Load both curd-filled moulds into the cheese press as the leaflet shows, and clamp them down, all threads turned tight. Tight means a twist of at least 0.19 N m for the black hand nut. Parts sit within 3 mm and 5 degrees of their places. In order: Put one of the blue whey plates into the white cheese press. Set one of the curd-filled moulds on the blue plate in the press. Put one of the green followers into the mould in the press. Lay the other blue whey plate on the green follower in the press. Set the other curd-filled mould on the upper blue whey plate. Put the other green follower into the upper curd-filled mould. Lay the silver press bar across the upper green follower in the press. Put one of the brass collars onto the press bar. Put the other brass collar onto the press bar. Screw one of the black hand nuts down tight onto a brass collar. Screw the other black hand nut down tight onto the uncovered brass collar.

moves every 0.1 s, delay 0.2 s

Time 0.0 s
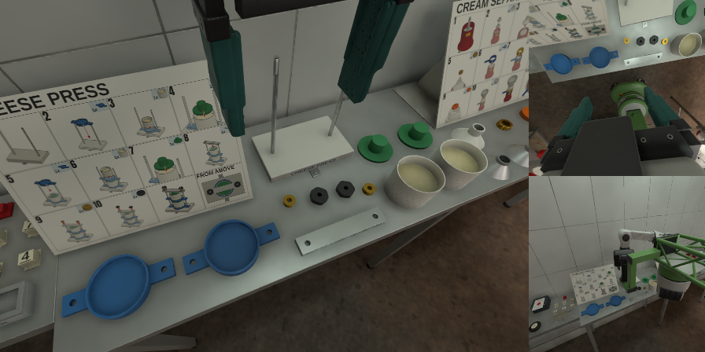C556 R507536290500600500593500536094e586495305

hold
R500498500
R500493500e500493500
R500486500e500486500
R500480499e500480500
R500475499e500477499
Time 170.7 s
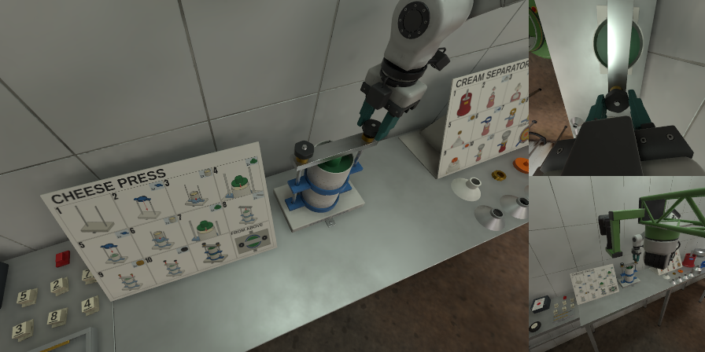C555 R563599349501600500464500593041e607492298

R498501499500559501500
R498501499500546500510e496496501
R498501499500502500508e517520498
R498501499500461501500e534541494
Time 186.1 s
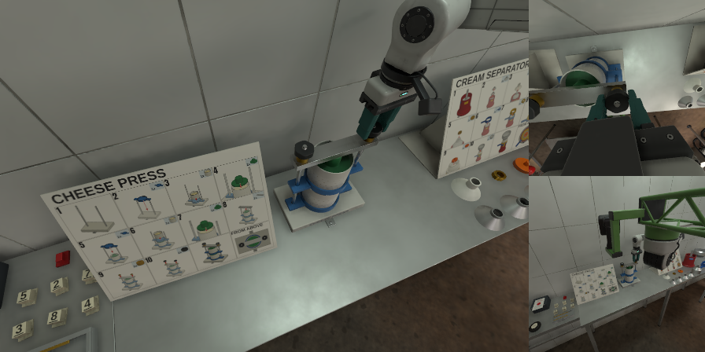C555 R563600348500600500590500543040e622520294

R500500500500561500500
R500500500500561501500
R500500500500561501500
R500500500500561501500
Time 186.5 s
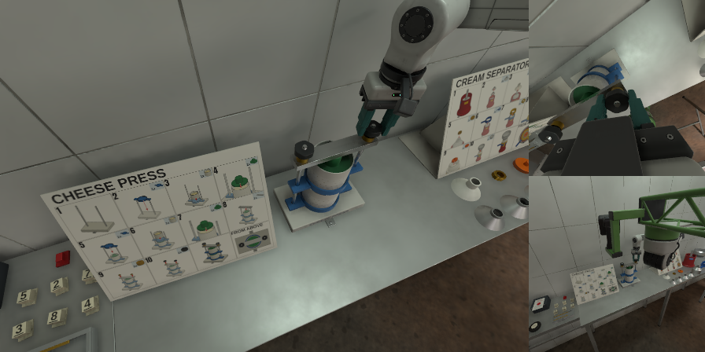C555 R563600348501600500597499477040e621518294

R500500499500562501500
R500500499500562500500
R500500499500561500500
R500500499500561500500
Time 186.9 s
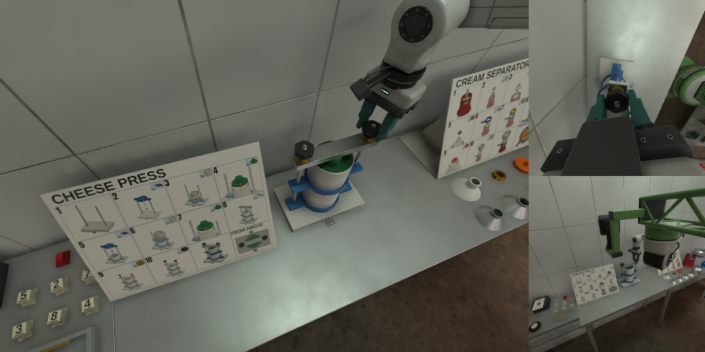C555 R563600348500600500544500410040e620516295

R500500499500561500500
R500500499501562500500
R500500499501562500500
R500500499500561500500
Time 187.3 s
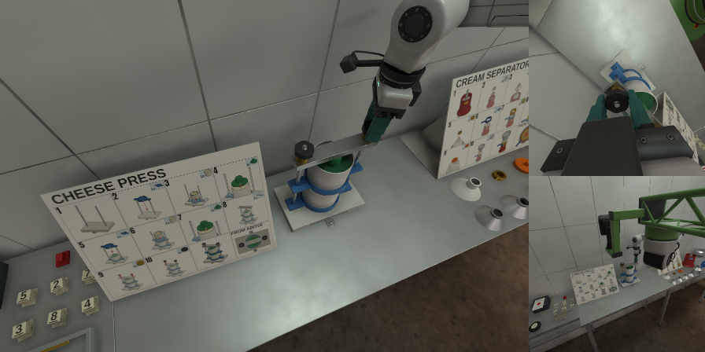C555 R563600348500600500459500409040e620514295

R500500499500561500500
R500500499500561500500
R500500499500561500500
R500500499500561500500
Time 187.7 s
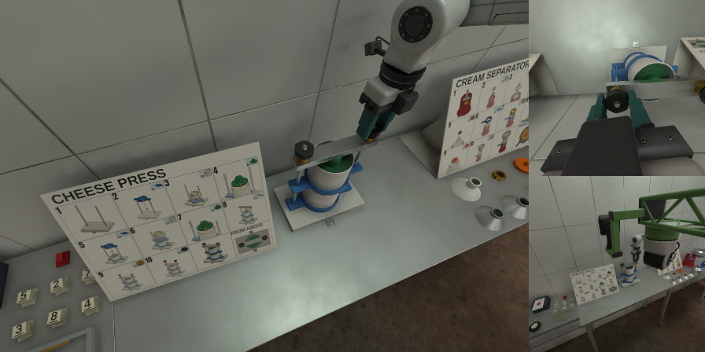C555 R563601349500600500403500474040e619511295

R500500499500562500500
R500500499500562500500
R500500499500561500500
R499500499500561500500
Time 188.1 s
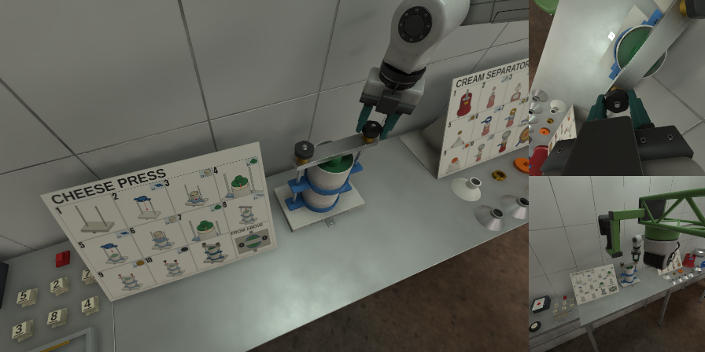C555 R563601349500600500419500559040e617508296

R499500499500561500500
R499500499500561501500
R499500499500561501500
R500500499500554500510
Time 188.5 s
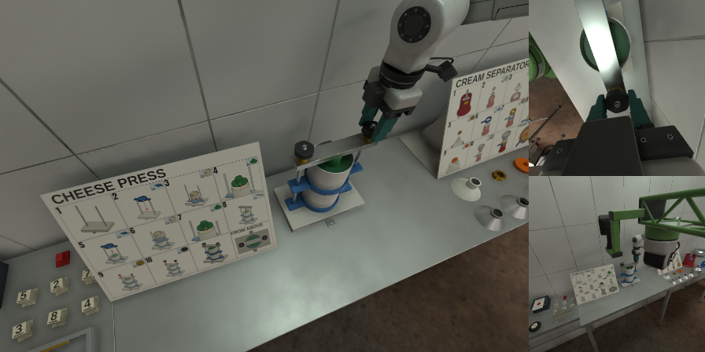C555 R563601348501600500494500600040e615504296

R500500499500515500508
R499500499500472500500
R499500499500448500500
R500499500500443500500
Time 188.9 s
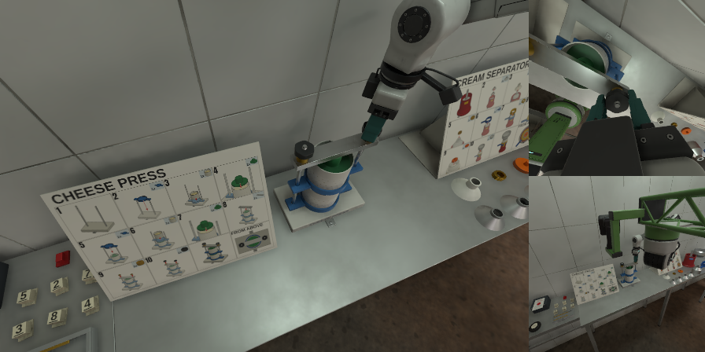C555 R563601348500600500538500592044e614502297

R501499501500443500500
R501500500500444500500
R500500500501444500500
R500500500501444500500
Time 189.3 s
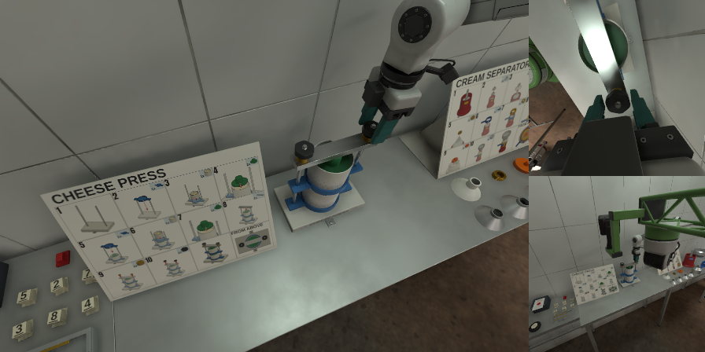C555 R563601348500600500459500591048e616507296

R500500500500444500500
R500499500500444499500
R500500500500444499500
R500499500500444500500
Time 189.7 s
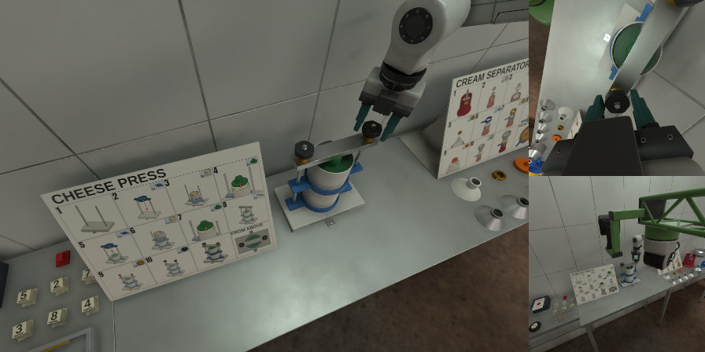C555 R563601348500600500406500533048e618510296

R501500500500444500500
R500500500500443500500
R499500499500443500500
R500499500500444500500
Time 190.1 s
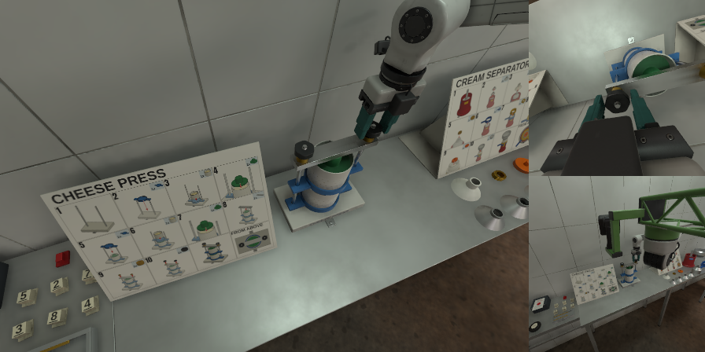C555 R564601348500600500411500455048e619513295

R500499500500444500500
R500500500500444500485
R500500499500444499500
R500500500500448499500
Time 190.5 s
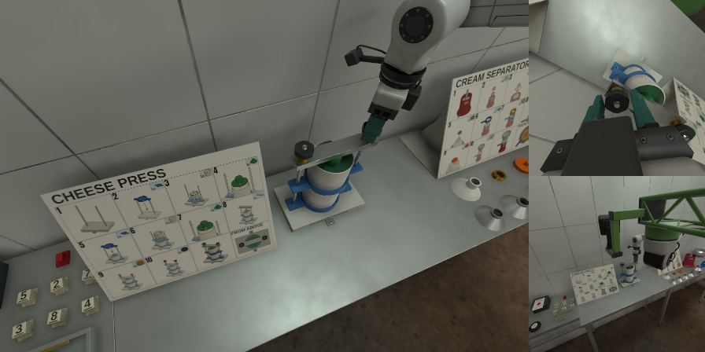C555 R563601348500600500472500404048e620515295

R500499500500466500500
R500500499
hold
R500500499500500500492
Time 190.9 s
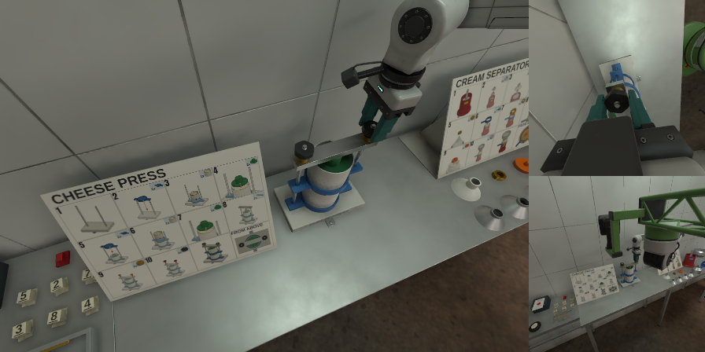C555 R563601348500600500531500405040e621517295

hold
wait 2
R500500499500522500500
R500500499500545500500
R500500499500555501500
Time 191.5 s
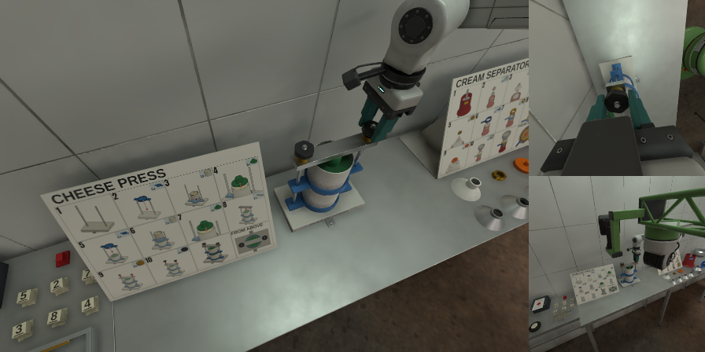C555 R563601348501600500522500402040e620516295

R500500499500556501500
R500500499500556500500
R500500499500556500500
R500500499500556500500
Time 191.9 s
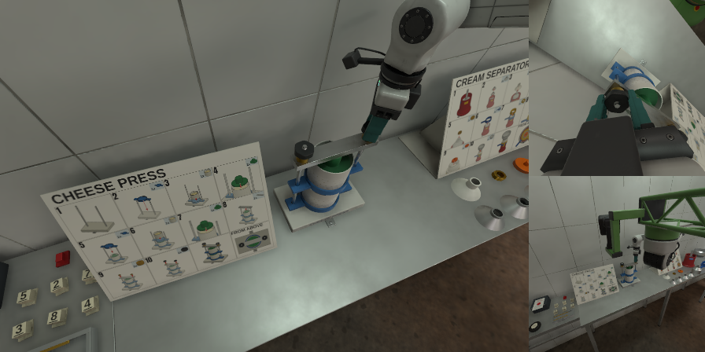C555 R563601348500600500446500416040e620514295

R500500499500557500500
R500500499500557500500
R500500499500556500500
R500500499500556501500
